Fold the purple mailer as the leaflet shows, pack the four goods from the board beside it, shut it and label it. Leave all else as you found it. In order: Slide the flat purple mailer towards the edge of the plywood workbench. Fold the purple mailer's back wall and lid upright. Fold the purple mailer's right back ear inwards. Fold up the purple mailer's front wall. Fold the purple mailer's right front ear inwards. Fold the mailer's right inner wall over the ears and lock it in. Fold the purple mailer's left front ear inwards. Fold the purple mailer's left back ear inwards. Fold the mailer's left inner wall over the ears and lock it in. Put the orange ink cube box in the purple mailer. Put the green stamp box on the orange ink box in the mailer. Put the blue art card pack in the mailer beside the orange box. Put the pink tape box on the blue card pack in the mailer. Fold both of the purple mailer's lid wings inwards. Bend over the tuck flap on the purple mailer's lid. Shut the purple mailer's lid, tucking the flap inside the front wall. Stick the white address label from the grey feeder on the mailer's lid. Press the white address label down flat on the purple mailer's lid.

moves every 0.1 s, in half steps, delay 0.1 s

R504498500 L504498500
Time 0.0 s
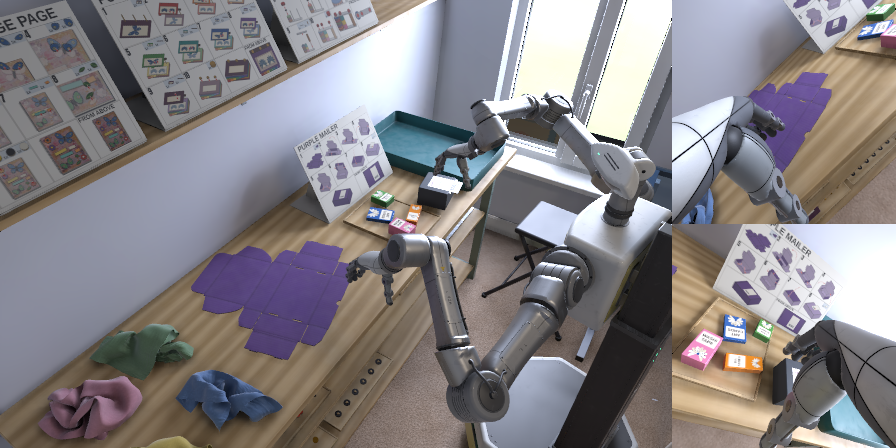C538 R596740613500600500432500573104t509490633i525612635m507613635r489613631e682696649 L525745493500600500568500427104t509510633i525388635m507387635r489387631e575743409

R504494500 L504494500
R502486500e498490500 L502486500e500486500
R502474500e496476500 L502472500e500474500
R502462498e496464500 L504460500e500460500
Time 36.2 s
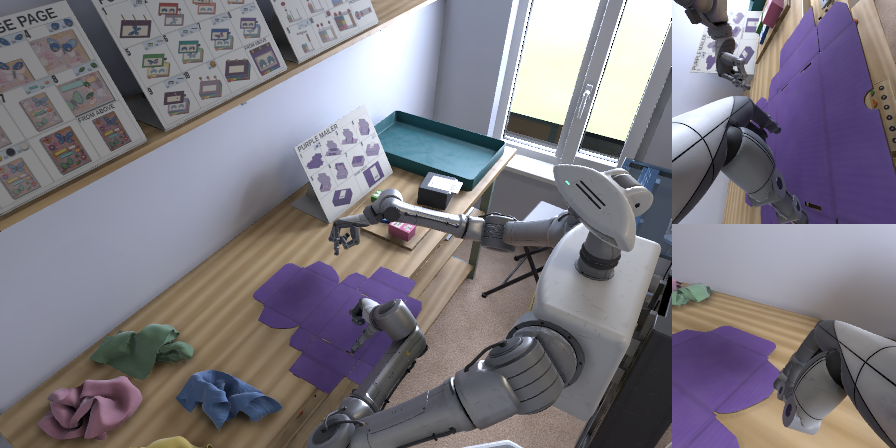C538 R501778566468584456408485537000t523548587i519551634m507547580r490543572e624749550 L514783488451587504498503400073t509510633i516388634m507453580r490457571e502744381

hold
hold
hold
hold
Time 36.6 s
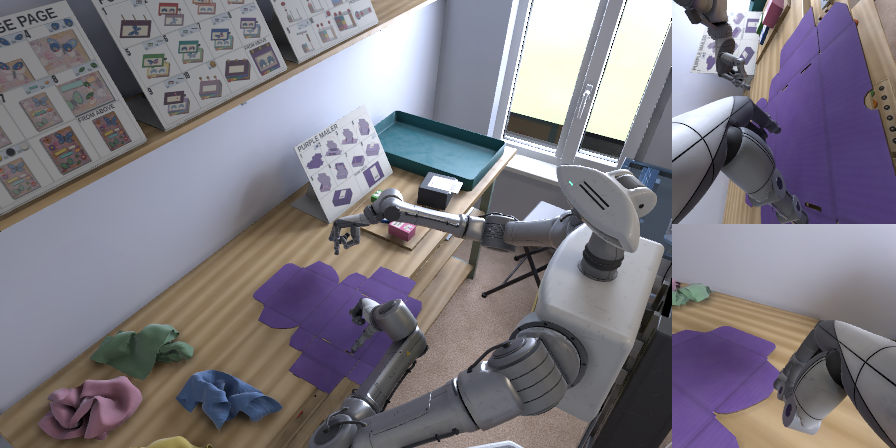C538 R501778566468584456408485537000t523548587i519551634m507547580r490543572e624748550 L514783488451587504498504400073t509510633i516388634m507453580r490457571e503744381

hold
L508512499500498500500
L512526499502496500500
L510532499
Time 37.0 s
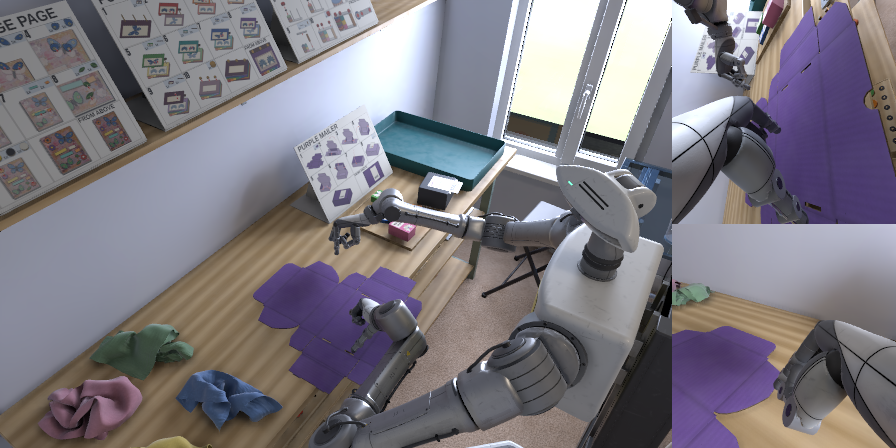C538 R501778566468584456408484537000t523548587i519551634m507547580r490543572e624748550 L515784488451587504499504400073t509510633i516388634m507453580r490457571e504746381

L504528498
L502520496508500501500
L502512494518502501500
L501512492524502502500
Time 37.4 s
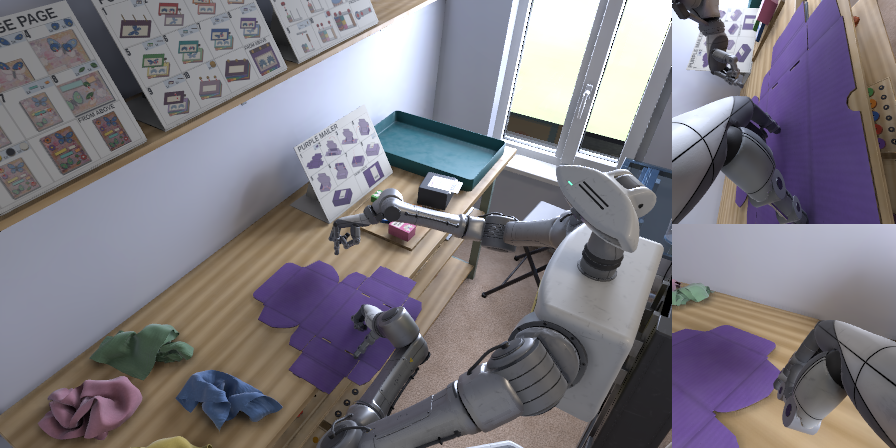C538 R501778566468584456408484537000t523548587i519551634m507547580r490543572e624748550 L516789488450587505500506400074t509511633i516388634m507453580r490457571e506749379

L501512492528504502500
L501512492528506500500
L499512492526508500500t500498501
R498498494498498502500 L498510494520508501500i502500500
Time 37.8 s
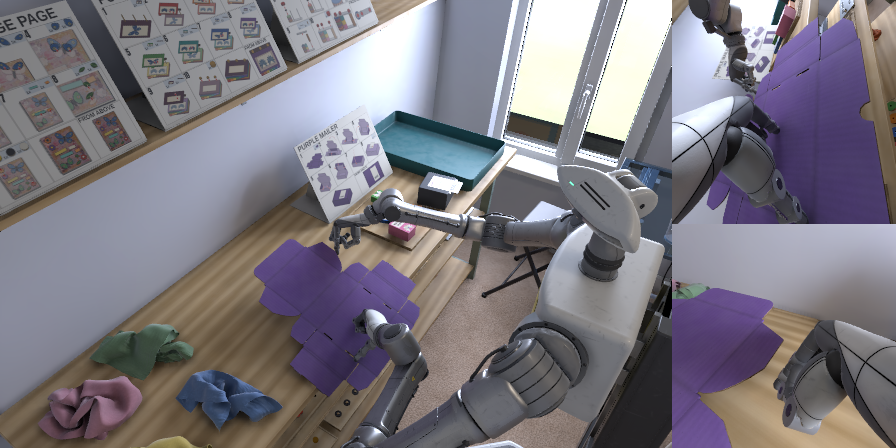C538 R502778566468584456408484537000t523548587i519551634m507547580r490543572e624748550 L516789488450583522497523403075t509511633i515388634m507453580r490457571e511753370

R495498490494496504500 L498510496514506501500
R489500483490496507500 Lt500498501i503500501
R483502477485498509500 Li503499500
R482504471481500511500 Lt500497501
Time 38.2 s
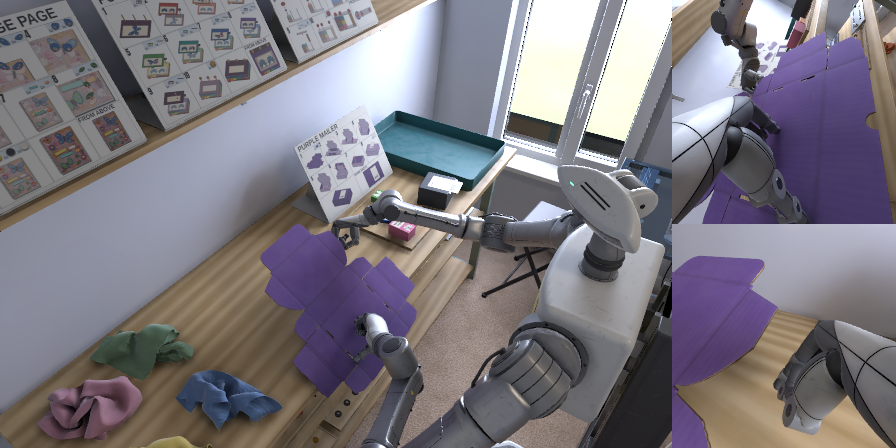C538 R500778564467581452408483536000t523548587i519551634m507547580r490543572e623749549 L517789487450580532492533406075t509512633i515388634m507453580r490457571e515755363

R482502471481502513500
R484502473483500513500 Lt500497501i503500501
R485502477485500511500 Li503501501
R491500487490500507500 Lt500497501
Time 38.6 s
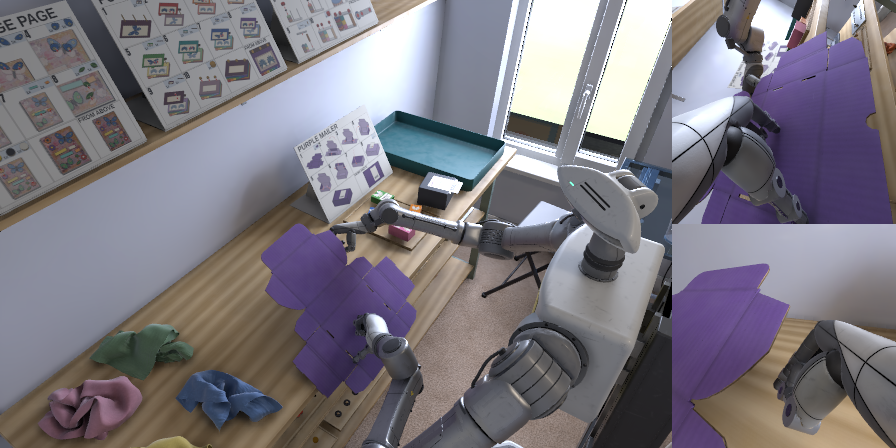C538 R496778558461572443410481538000t523548587i519551634m507547580r490543572e621752546 L516789487450580532493533406075t509511633i516387634m507453580r490457571e515755363

hold
R500498500
hold
Lt501496501
Li503501501
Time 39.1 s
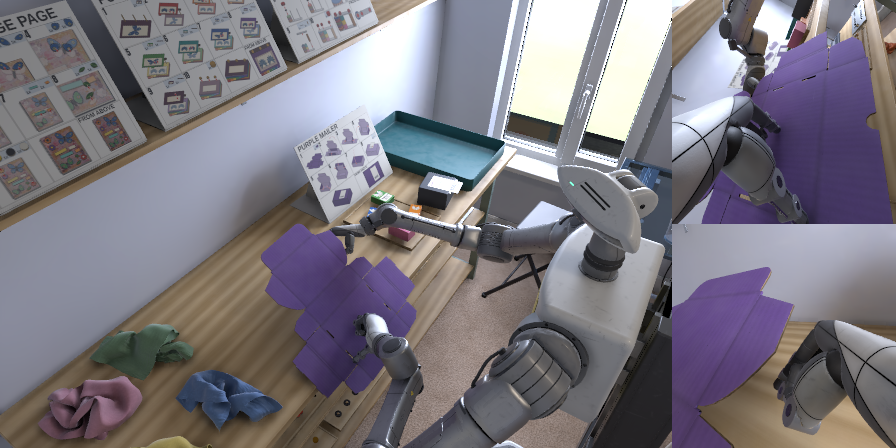C538 R495778556458568440410480539000t523548587i519551634m507547580r490543572e620753544 L516789487450580532493533406074t509511633i516387634m507453580r490457571e515756363

hold
R500500500
hold
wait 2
R504480498 Li502501501
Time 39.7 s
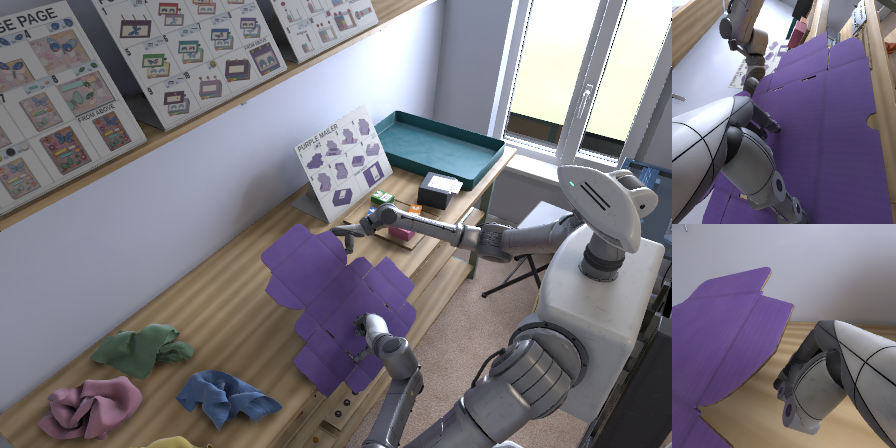C538 R495778556458568440410480539000t523548587i519551634m507547580r490543572e620753544 L516789487450580532493533406074t509511633i517388634m507453580r490457571e515756363

R506460496
R510444493502496502500 Lt501495502
R515438487504492506500
R521438483505486510500
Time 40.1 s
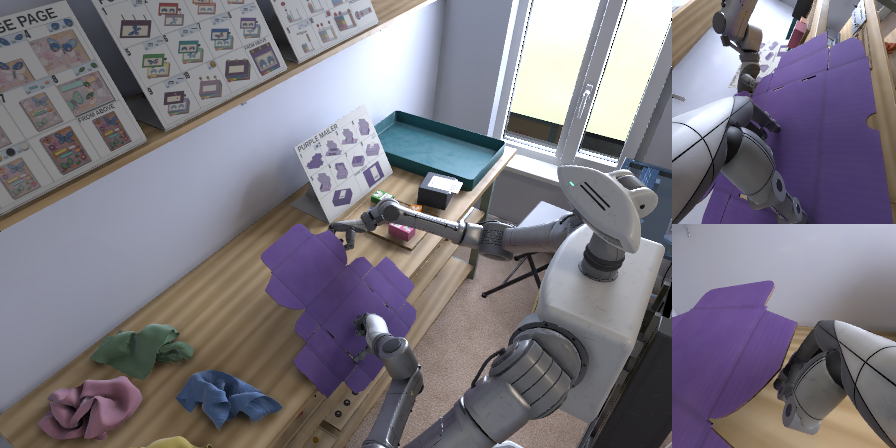C538 R496772556458568440410479538000t523548587i519551634m507547580r490543572e621752546 L516789487450580532493533406075t509511633i516387634m507453580r490457571e515756363

R525442480507480516500 Lt501495501i502502501
R523452477509472521500 Lt501495501
R519462479511468523500 L498508502498500500500
R518468477512464527500 Li503503501
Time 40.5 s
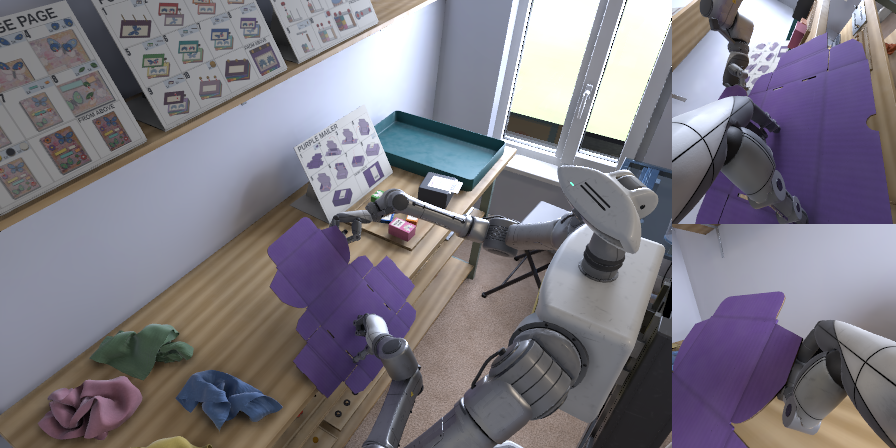C538 R500760552459567438409468525000t522548587i519551634m507547580r490543572e625750549 L516789487450580533492534406073t509510633i516387634m507453580r490457571e515756363

R518472473516460531500
R518476467518454533500
R518480463520452535500 Li503504502
R519482461520452535500
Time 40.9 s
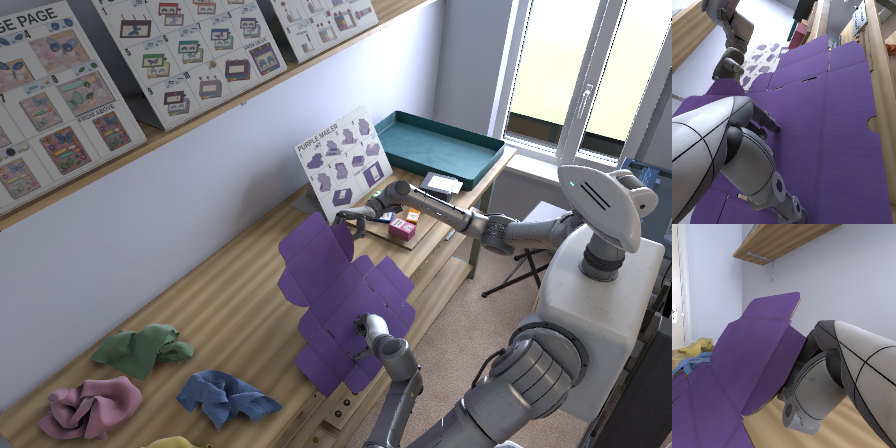C538 R504754545464566435417445491000t522548587i519551634m507547580r490543572e621749549 L517789487450580534492535407072t509508633i516387634m507453580r490457571e516756362

R519488461520454533500i500501500 L496510502494498500500t500498500
R516496465518460527500 L496508504490496499500
R514506463515466519500 L496508506486494499500
R510516465511472513500i500502501 L496508506480492499500e473482540
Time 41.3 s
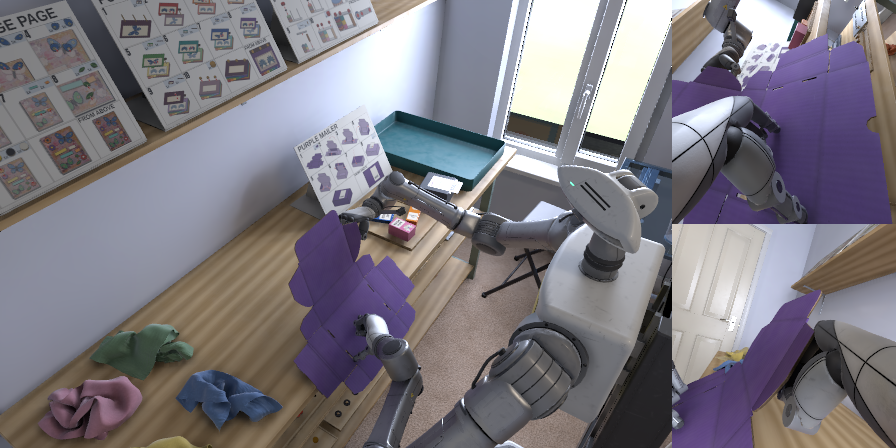C538 R508752538468567433438432461000t522547587i519550634m507547580r490543572e615747547 L517789487450580532493533406070t509507633i516388634m507453580r490457571e515755364

R506526466509476509500 L496508506474492498500
R506536470510482507500 L495508508470492500500
R508542474510486505500i499502501 L495510508468492504500
R510544477512490503500 L496510506468492506500
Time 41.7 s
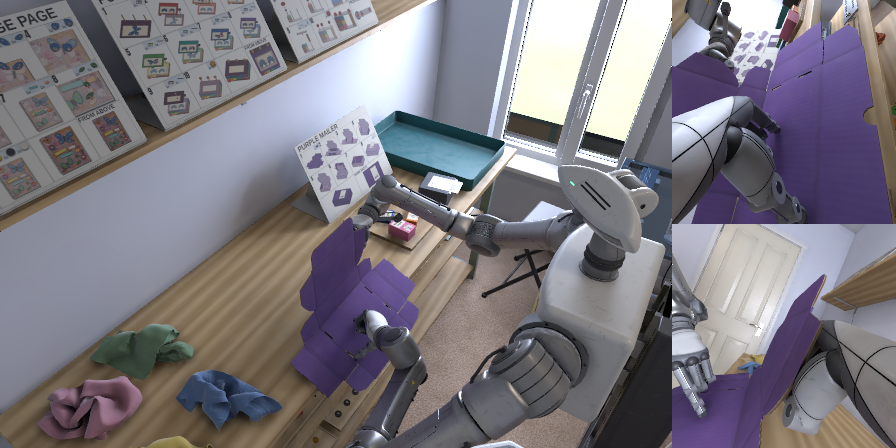C538 R510757532474569433449431449000t522548587i519551634m507547580r490543572e612747546 L517789488449584521497522403071t509507633i516388634m507453580r490457571e511753371

R512546477512494501500 L496512504468496506500
R512546477514496499500i500501500 L496512504470498506500
R511544479514498497500 L496512502474500506500
R511540481512504495500i500499500 L498514498481500511500i504503501
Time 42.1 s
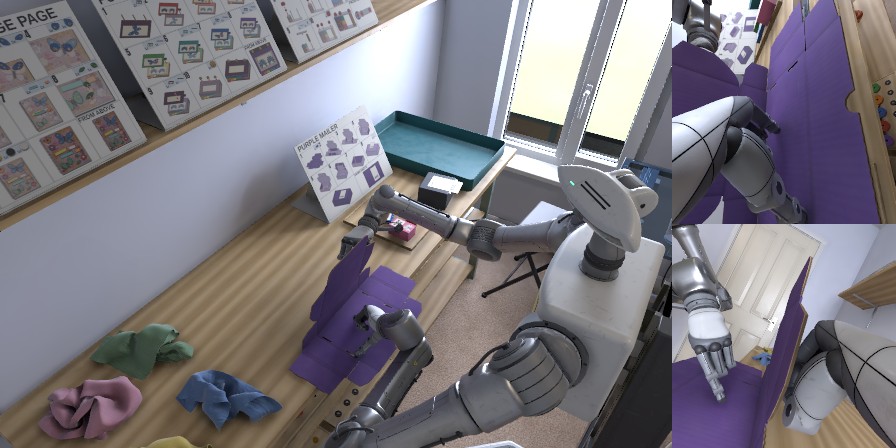C538 R512768527476575439453436440000t523548587i519551634m507547580r490543572e613750543 L516789489444583502499502400071t509508633i515388634m507453580r490457571e507749384

R513540483510508495500i499500500 L498518496489500515500t500501500
R513538483510512495500 L498518496493500518500t499503500i506503502
R513536485512516493500 L498518498493500516500t500504500
R515532483514518493500i499502501 L498516498493498512500i508505503e501500518
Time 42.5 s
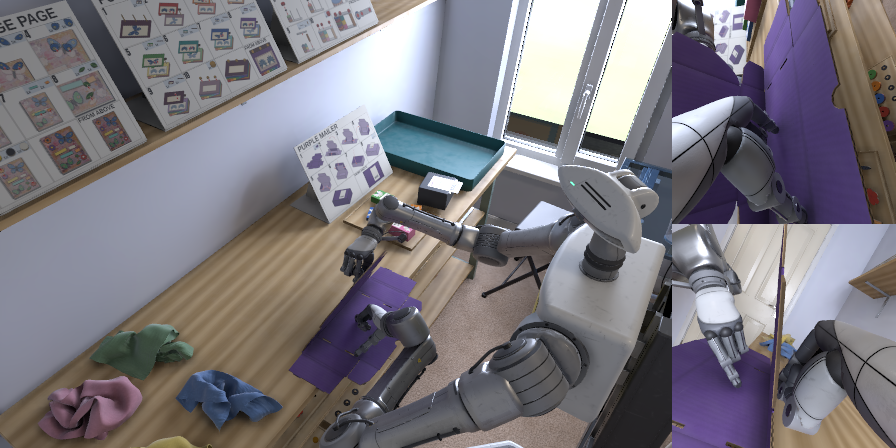C538 R514776524476581446447443438000t522548587i519551634m507547580r490543572e620755541 L517789488436577501498500400073t509509633i514387633m507453580r490457571e508751385

R517526483516516495500 L496516498491498509500e499498518
R515522483516514497500 L496514498
R513514487512512497500 Li509504502
R507510490506508498500i500499500 Li509504502
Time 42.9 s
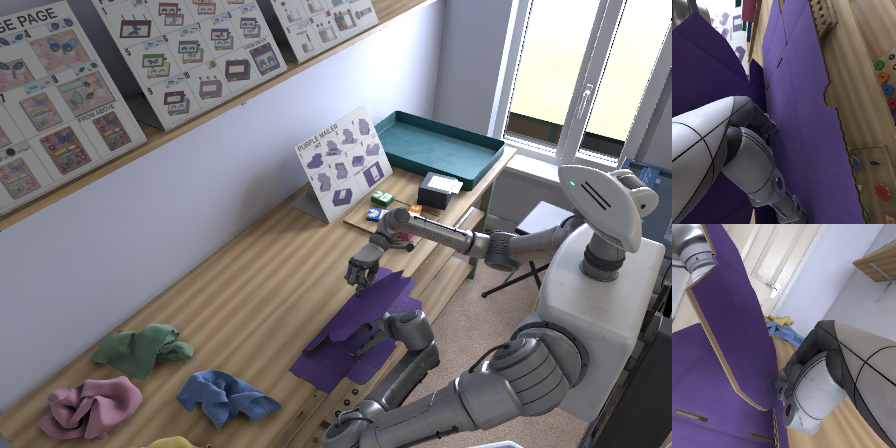C538 R517780522474586457439450438000t523548587i518554635m507547580r490543572e626759541 L517789488432573501498500400073t509510633i514388634m507453580r490457571e508751386

R505510490i500499500 Li510504502
Ri500498499 Li510503502
Ri500497499
R503508492500498498500i500498499 Li510502502
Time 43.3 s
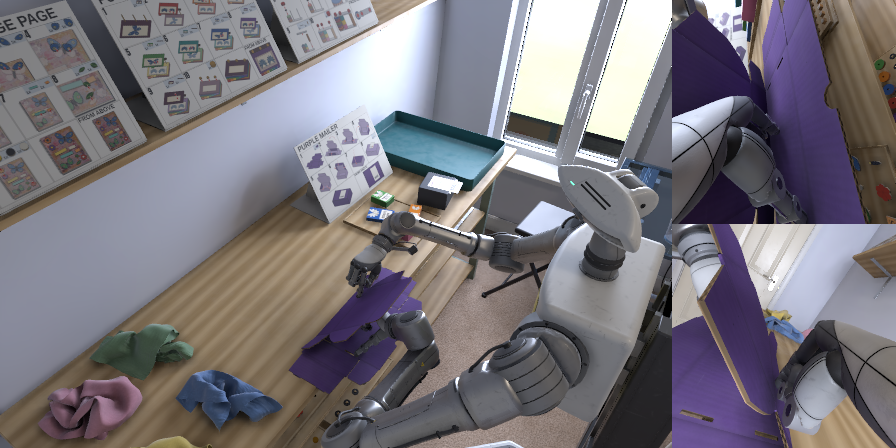C538 R517780522472587460437452439000t523548587i518554635m507547580r490543572e629760540 L517789489431573502498500400073t509510633i515389634m507453580r490457571e508751386

Ri500499500 Li511502502
Ri500497499
Ri501496499
Li511503502
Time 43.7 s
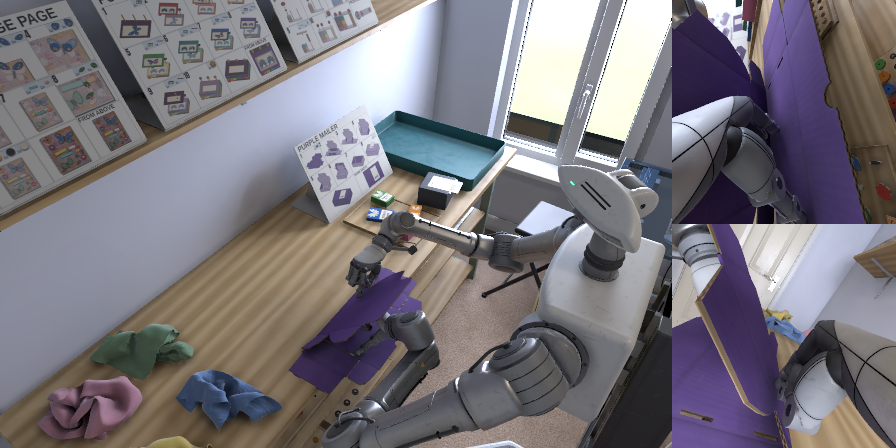C538 R517780522473588460437452438000t523548587i518554635m507547580r490543572e628760541 L516789489431573502498500400073t509510633i515388634m507453580r490457571e508751386

Ri501495498
Li511503502
Li512503502
hold
R504510494i501493498
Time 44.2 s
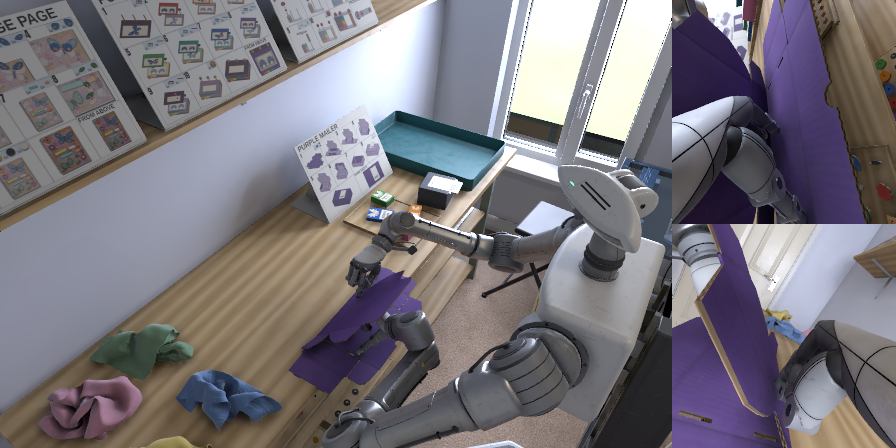C538 R517780522472588460437452439000t523548587i518553635m507547580r490543572e628760540 L516789488431573502498501400074t509510633i516388634m507453580r490457571e508751386

hold
Ri501494498
L496516498490500499500
hold
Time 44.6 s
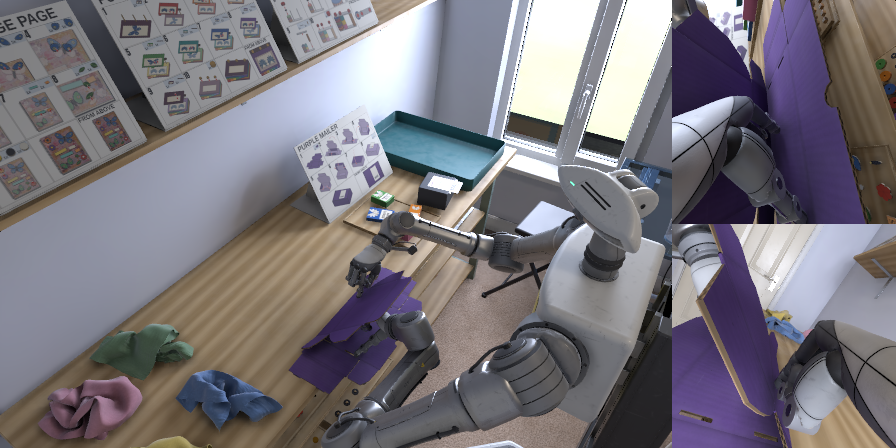C538 R517780522472588460437452439000t523548587i518553635m507547580r490543572e628760540 L516789488431573502498501400074t509510633i516388634m507453580r490457571e508751386

Ri501494498
Ri501493497 Li512503502
hold
hold
Ri501492497 L498516496
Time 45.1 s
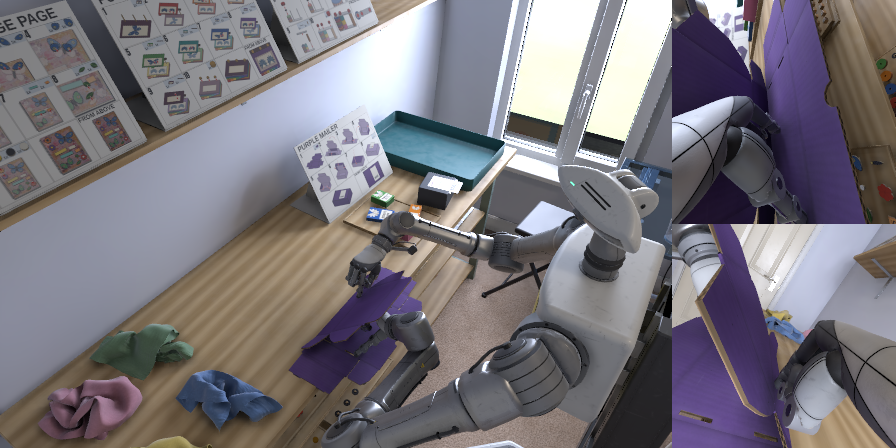C538 R517780522472587460437452439000t523548587i518553635m507547580r490543572e628760540 L516789489431572502498501400073t509510633i516388634m507453580r490457571e508751386

Ri502490497
hold
Ri501492497
Ri501494497
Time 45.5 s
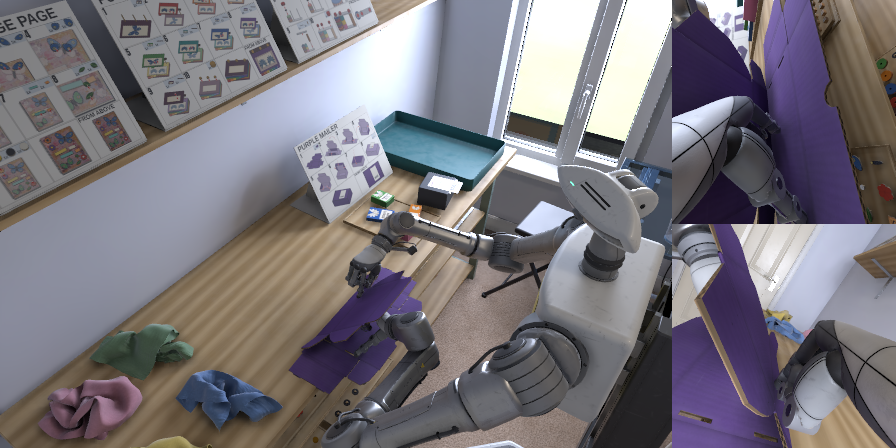C538 R517780521472587460437452439000t522548587i519552634m507547580r490543572e628760540 L516789488431572502498501400074t509510633i516388634m507453580r490457571e508751386

Ri501495498
Ri501494498
hold
hold
Ri501494498
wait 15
Li511504501
Ri501493497
hold
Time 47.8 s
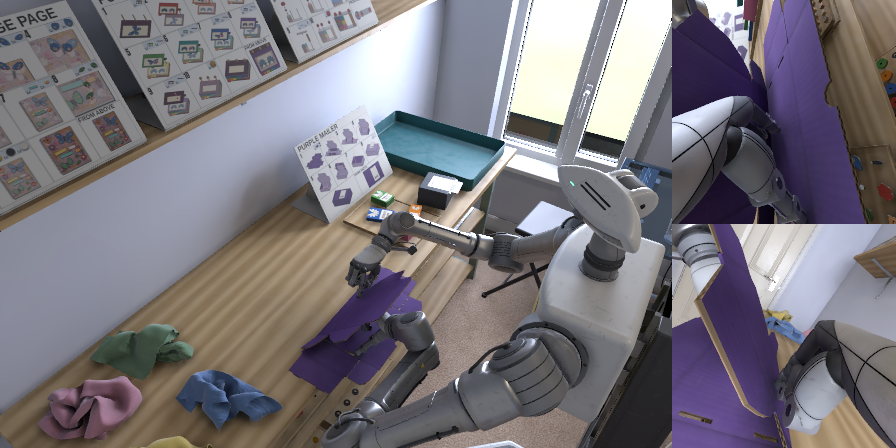C538 R517780521473587460437452438000t522548587i518552635m507547580r490543572e628760540 L516789489431572502498501400073t509510633i516388634m507453580r490457571e508751386

Li511502501
Ri501493498
Ri501494498 Li511501500r499499500
Ri501493498 Li511500500
Ri502491497
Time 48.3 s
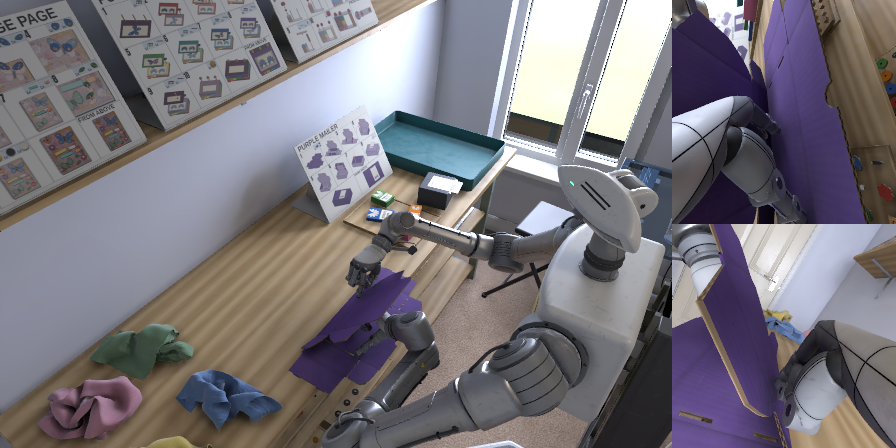C538 R517780521473587460437452438000t522548587i518553635m507547580r490543572e628760540 L516789489431572502498501400073t509510633i516389634m507453580r489456571e508751386

Li511499500
Li512498500
Ri501492497 Lr501501500
Li512498499
Li512498499
R504508498498498498500
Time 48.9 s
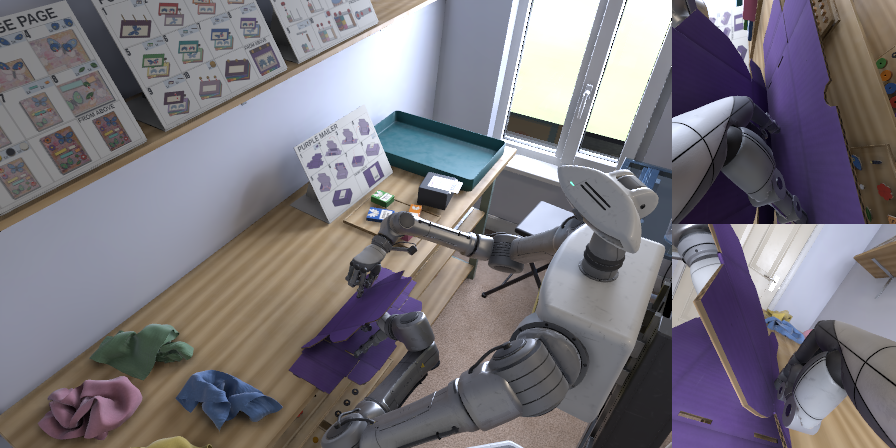C538 R517780521473588460437452438000t522548587i519552634m507547580r490543572e628760540 L516789488431572502498501400074t509510633i516387634m507453580r490457571e508751386

R493500514488488501500 Li512497499
R482490531478478505500
R477486547474476506500 Li512497499
R477486553476482504500i501495498
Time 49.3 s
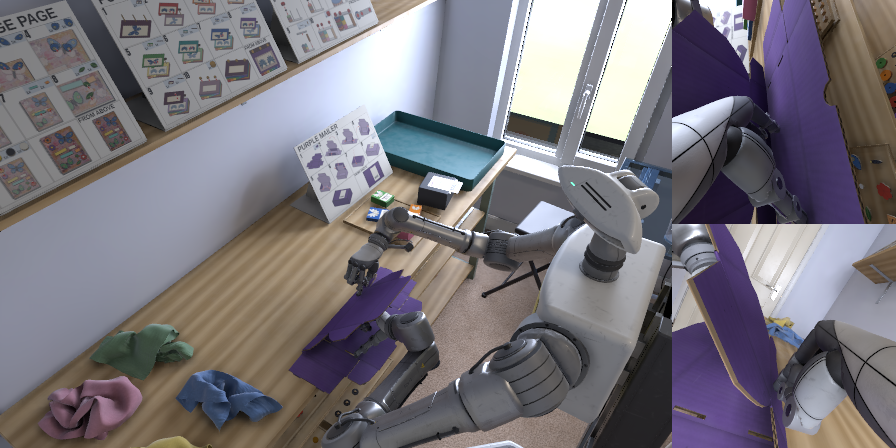C538 R515779525475582449445445438000t522547587i519547633m507547580r490543572e619755542 L516789488431572502499501400074t509510633i516387634m507453580r490457571e508751386

R479492549479504489500 Li512496499
R481498541480524469500
R487506541484538461500i500497499 Li512495498
R491508546488540465500i499503501
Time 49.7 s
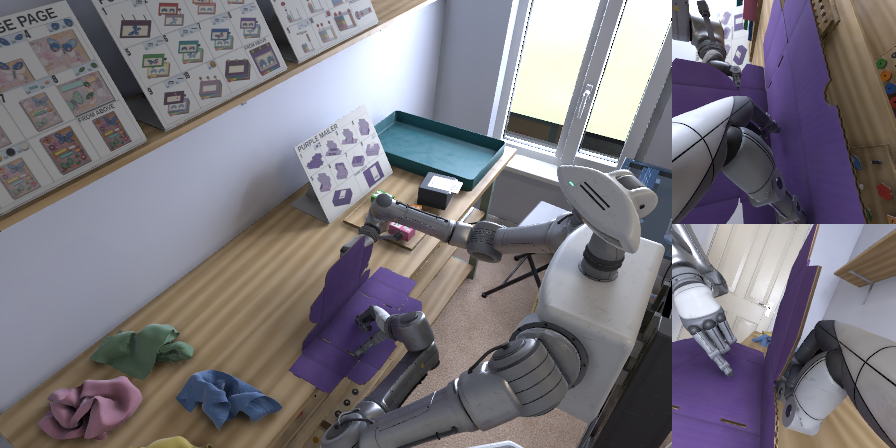C538 R511778534481576437435443450000t522547587i520546633m507547580r490543572e613750544 L516789488431573502498501400074t509510633i517387634m507453580r490457571e508751386

R499508550493530478500i499505502e517490519
R505506552499518486500e509484521
R509516543507522480500e523494518
R508528529514534471500 Li511495498
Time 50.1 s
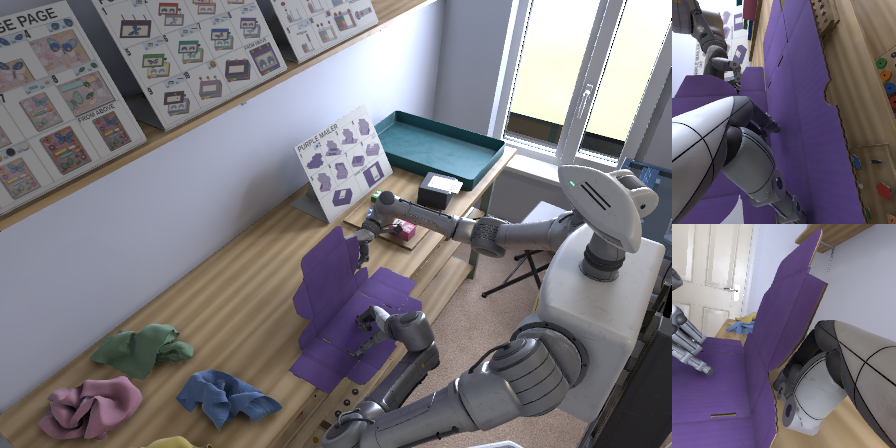C538 R510779542482576438420452465000t522547587i519551634m507547580r490543572e616748547 L516789488431572502499501400074t509510633i517386634m507453580r490457571e508751386

R509534519518542463500
R507532514518540465500 Li511494498
R504520506511528479500
R500508500505512492500
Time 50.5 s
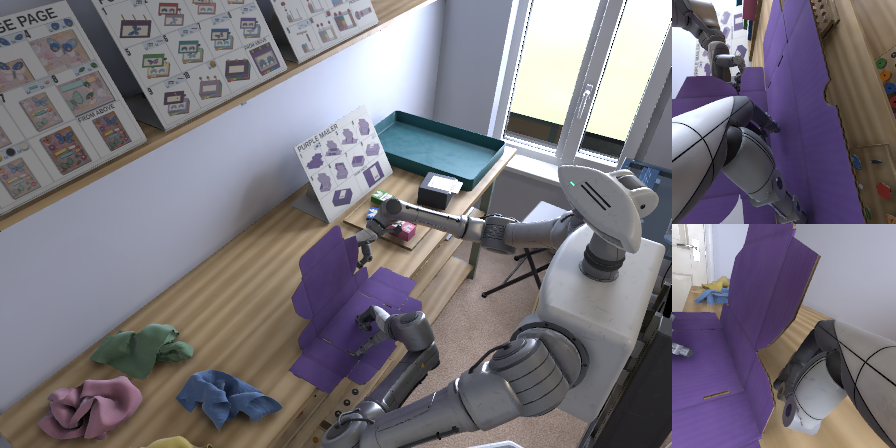C538 R512786548487586450405475483000t522548587i519551634m507547580r490543572e624749549 L516789488431572501499501400074t509510633i516386634m507453580r490457571e508751386

hold
Li512494498
R504498502
R523492510500502500500
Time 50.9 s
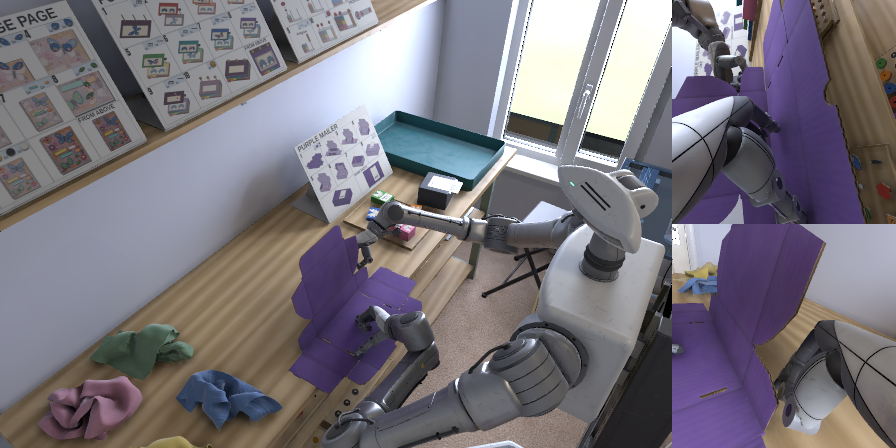C538 R512787548487587452403479488000t522548587i519551634m507547580r490543572e625750549 L516789488431573502499501400074t509510633i517386634m507453580r490457571e508751386

R545484513502502500500
R560480498506502506500 Li511493497
R560480472511500515500
R549482449513500521500
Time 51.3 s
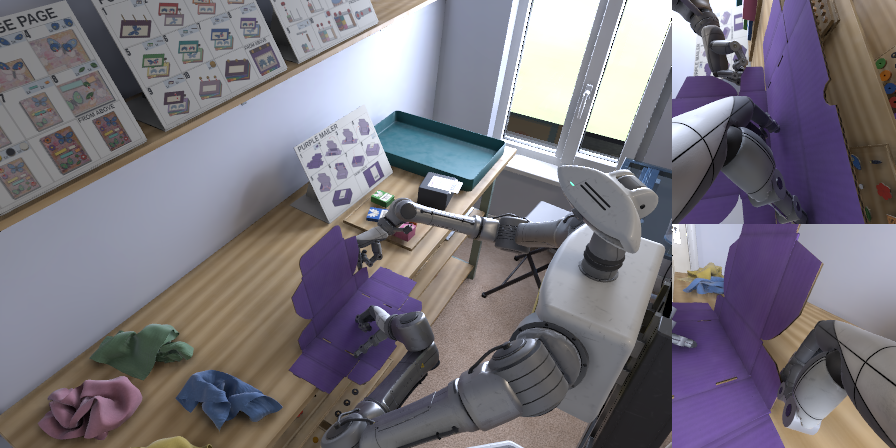C538 R521783548484588456404476488000t522548587i519552634m507547580r490543572e634751551 L516789488431573502499501400075t509510633i516386634m507453580r490457571e508751386

R536484438514500525500
R519492429514500527500
R503500426514502527500
R485508427514506525500
